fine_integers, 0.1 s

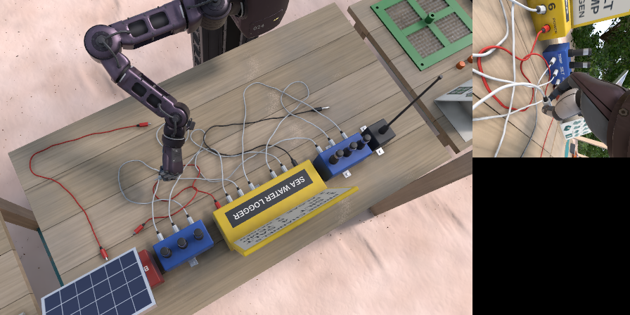R 362 -484 81, -4 -61 -79, 100 -7 0, 2, tips 13 30 104, 13 51 106, 5 38 52, -9 35 47, -18 35 42. Base. Camera 715 -512 1231, -24 20 -95, 50 87 6
36236,-48433,8132,19090,17840,-6593,217,1285,2968,10423,1332,5118,10554,544,3772,5245,-880,3512,4727,-1835,3506,4243,0,0,0

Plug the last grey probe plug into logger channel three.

36157,-48533,8113,19106,17845,-6556,0,1430,4078,10039,1485,3989,10161,542,3774,5235,-899,3528,4720,-1800,3508,4226,379,1262,7
